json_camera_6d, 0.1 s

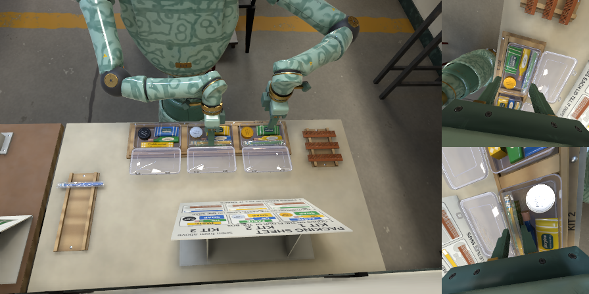R -35 -26 949, -4 77 64, -7 -64 77, 24. L 164 -102 903, -7 45 89, 6 89 -45, 60. Base. Camera 883, 6 -45 -89
{"right": {"position": [-0.035, -0.026, 0.949], "rotation": [-0.996, 0.016, -0.083, -0.074, -0.638, 0.766], "gripper": 0.024}, "left": {"position": [0.164, -0.102, 0.903], "rotation": [0.996, -0.023, 0.088, 0.060, 0.892, -0.447], "gripper": 0.060}, "base": [0.000, 0.000, 0.000]}

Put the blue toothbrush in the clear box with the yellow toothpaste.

{"right": {"position": [-0.035, -0.027, 0.946], "rotation": [-0.996, 0.016, -0.083, -0.074, -0.638, 0.766], "gripper": 0.034}, "left": {"position": [0.164, -0.102, 0.903], "rotation": [0.996, -0.023, 0.088, 0.060, 0.892, -0.447], "gripper": 0.060}, "base": [0.000, 0.000, -0.001]}
